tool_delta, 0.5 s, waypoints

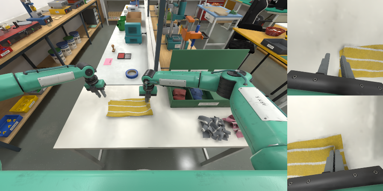R 24 603 480, -4 100 1, 100 4 3, 2. L -279 558 487, 15 99 0, 99 -15 -4, 28. Base. Head 0 49. Camera 631, 0 75 66, 100 0 0

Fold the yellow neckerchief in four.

R511504504513500499498 L500500500 B500500500
